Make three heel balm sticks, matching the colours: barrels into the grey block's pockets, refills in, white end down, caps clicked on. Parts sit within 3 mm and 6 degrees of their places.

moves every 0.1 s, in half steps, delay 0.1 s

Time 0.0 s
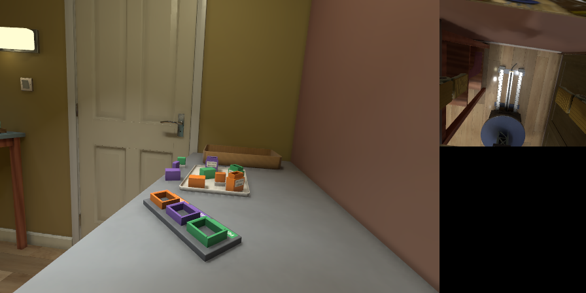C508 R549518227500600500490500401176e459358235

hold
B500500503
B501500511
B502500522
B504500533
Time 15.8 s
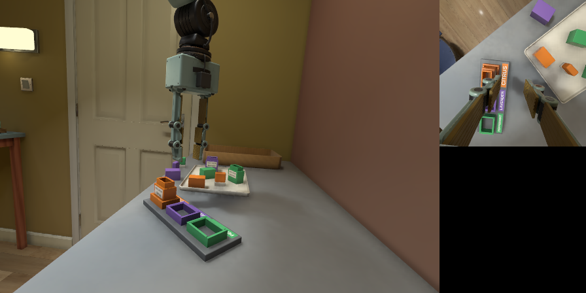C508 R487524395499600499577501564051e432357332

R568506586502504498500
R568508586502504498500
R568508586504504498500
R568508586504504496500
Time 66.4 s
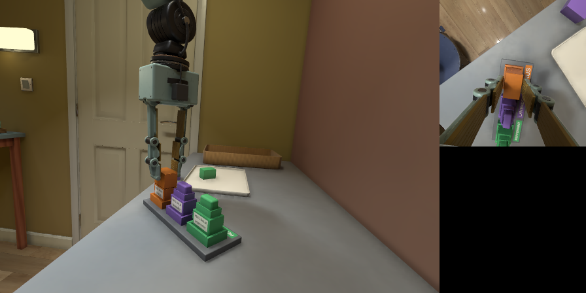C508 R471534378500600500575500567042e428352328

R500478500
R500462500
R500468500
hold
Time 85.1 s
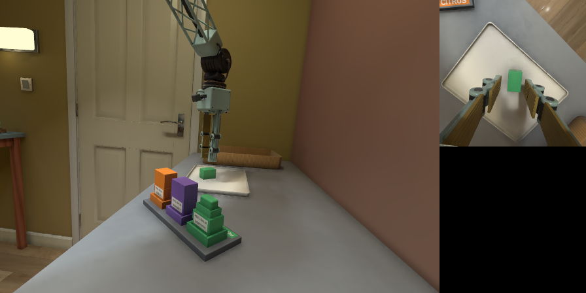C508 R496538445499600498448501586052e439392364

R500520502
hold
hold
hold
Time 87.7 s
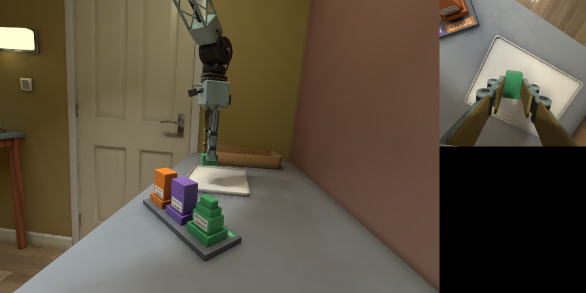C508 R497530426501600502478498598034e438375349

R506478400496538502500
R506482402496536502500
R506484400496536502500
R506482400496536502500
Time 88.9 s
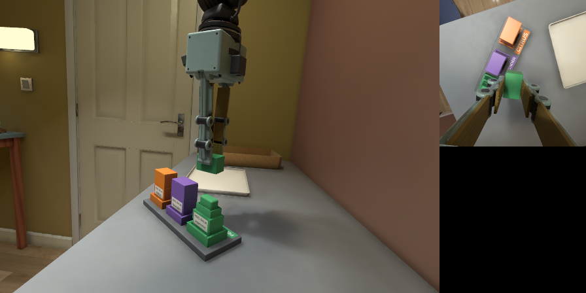C508 R500518362500600502557498582034e437347310

R506498408496534500500
R506514420496530500500
R503526448496522500500
R502530478496512500500
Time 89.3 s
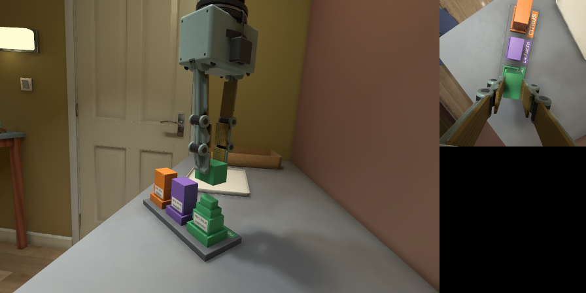C508 R500520345500600502573499568034e438344302

R500520496496504500500
hold
R500500500
hold
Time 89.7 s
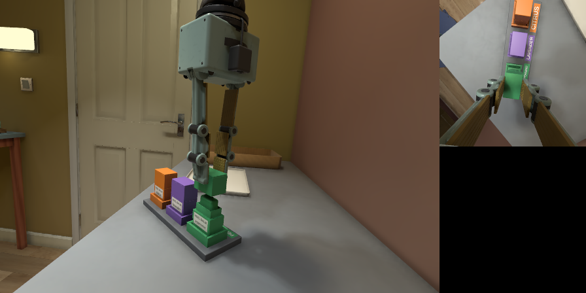C508 R500523345500600500575500566034e440346303

hold
hold
R500514500
R500530500
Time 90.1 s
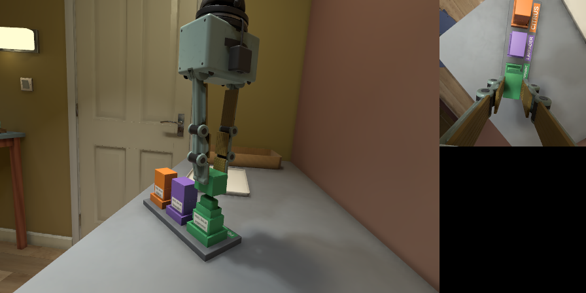C508 R501524345500600500575500567034e441346304

R500538500
R500532500
R500528500
R500524500
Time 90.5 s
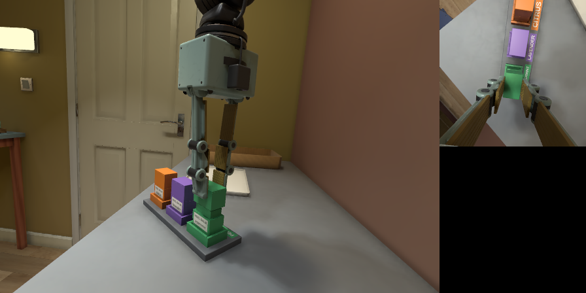C508 R501531345500600500575500567034e445350306

R500518500
R500516500
hold
hold
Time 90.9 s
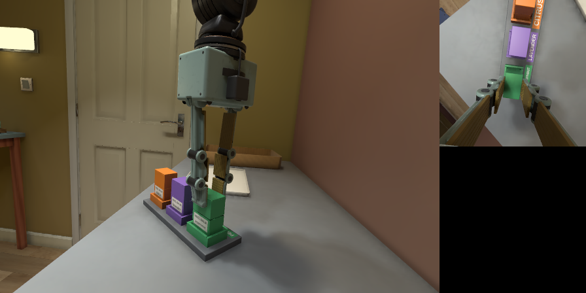C508 R501534345500600500575500567034e446351307

R500504500500500500510
R500496500500500500508
R500480500
R500464500
R500470500
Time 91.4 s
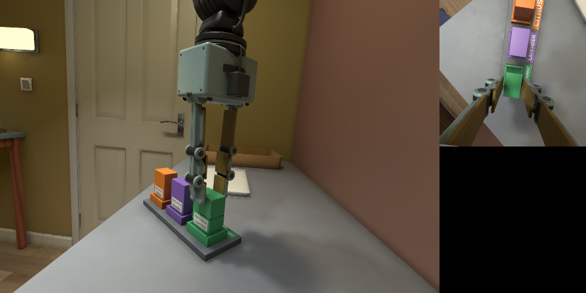C508 R501530345500600500575500567042e444349306

hold
hold
R500502500500500500471
hold
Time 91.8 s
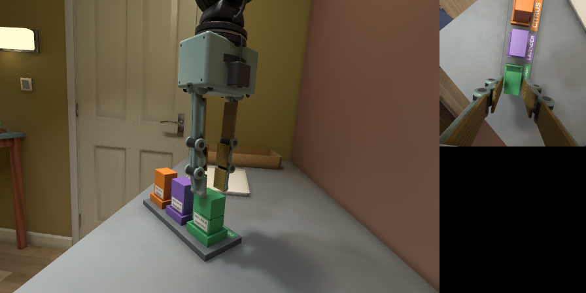C508 R501529345500600500575500567034e443349305

hold
hold
R500502500
R500512500
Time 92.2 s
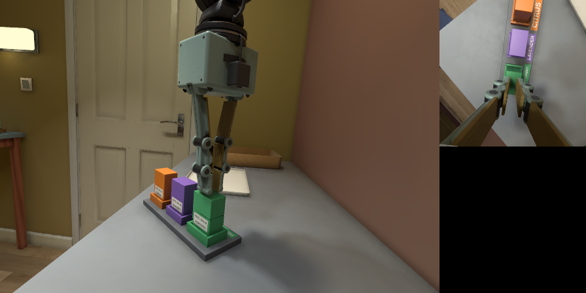C508 R501529345500600500575500567013e443349305

R500524500
R500530500
R500536500
R500540500
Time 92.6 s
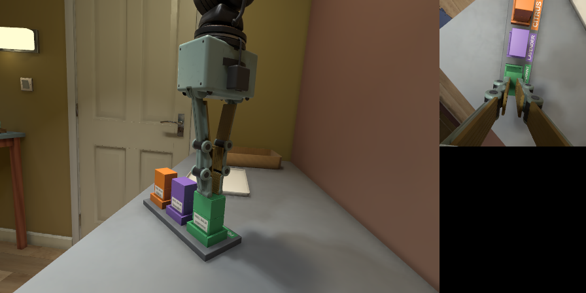C508 R501530345500600500575499567013e444349306

R500536502
R500516502
R500494500500500500533
R500490500
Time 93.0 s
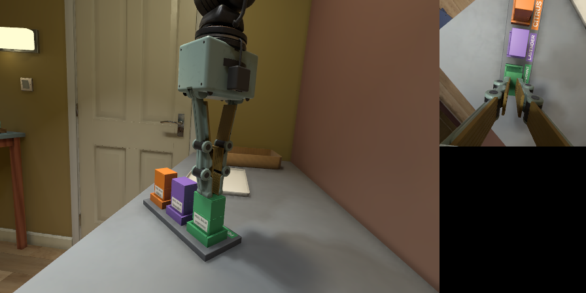C508 R501530345500600500575500567013e444349306

hold
hold
hold
hold
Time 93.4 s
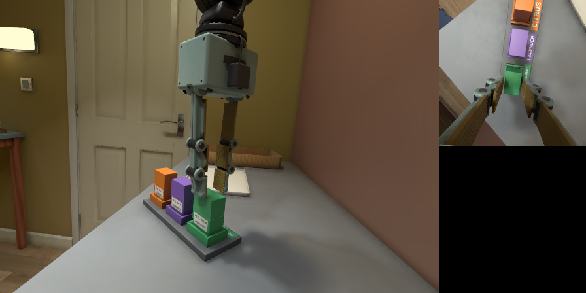C508 R501529345500600500575500567046e443349306

R500502500
R500514500
R500526500500500500478
R500524500
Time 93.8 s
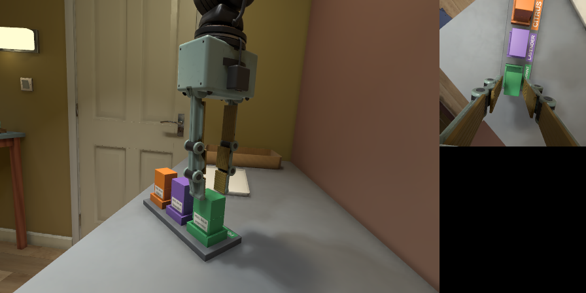C508 R501532345500600500575500567046e445350307

R500510500
hold
hold
hold
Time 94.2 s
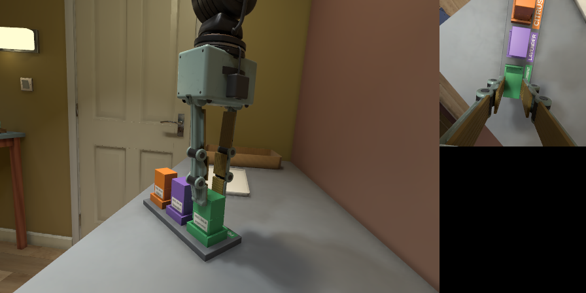C508 R501533345500600500575500567034e446351307

hold
R500494502
R500486500
R500488500
hold
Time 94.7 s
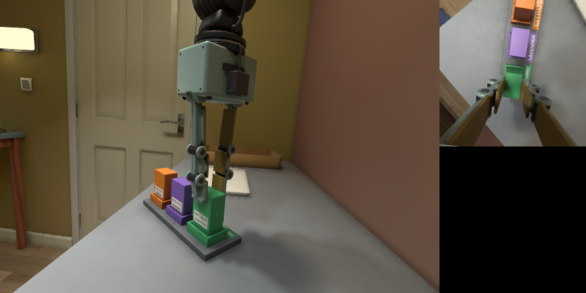C508 R500531345500600500575500567034e444350306

hold
hold
R500506500
R500512500500500500514
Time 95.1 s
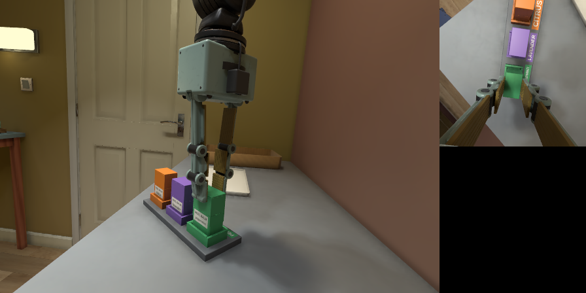C508 R500532345500600500575500567034e445350307

R500510500
R500504500
R500500500
R500498500
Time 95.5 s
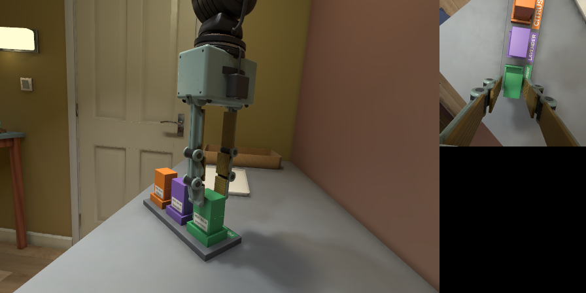C508 R501533345500600500575500567048e446351307

R500488500
R500476500
R500456500
R500440500
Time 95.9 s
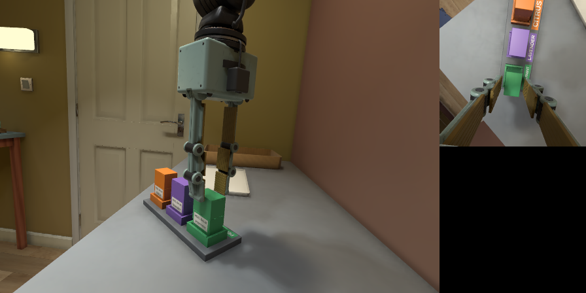C508 R501528345500600500575499567049e443348305

R500424500
R500416500
R498418500
R500428500
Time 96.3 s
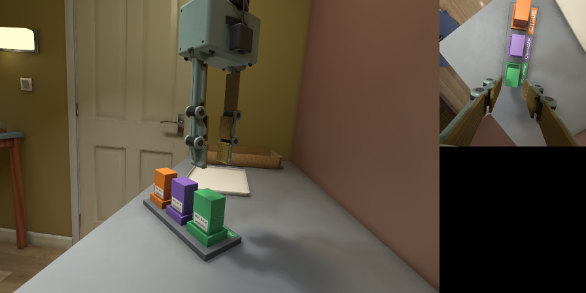C508 R500511345501600501575499567049e433340299

R502450500
R500470500
hold
R500498500
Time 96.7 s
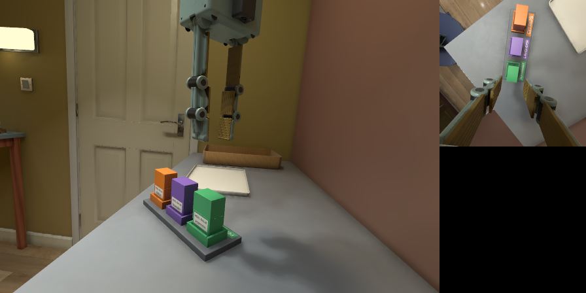C508 R500503345501600500575499567049e429337296

hold
hold
hold
hold
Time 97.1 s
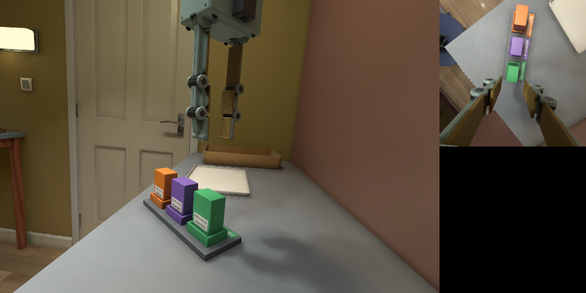C508 R501503345500600500575500567049e429338296

hold
hold
hold
hold
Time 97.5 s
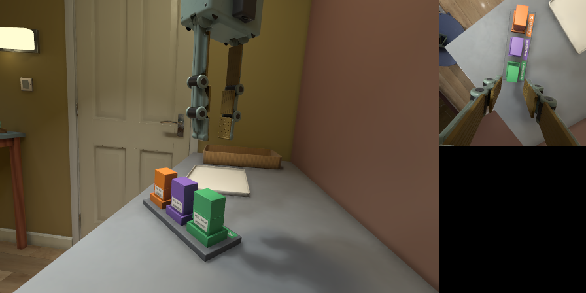C508 R501503345500600500575500567049e429338296

hold
hold
hold
hold
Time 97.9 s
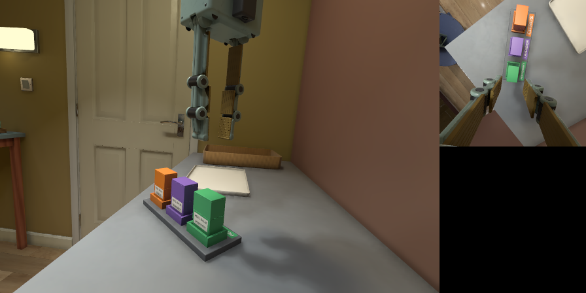C508 R501503345500600500575500567049e429338296

done
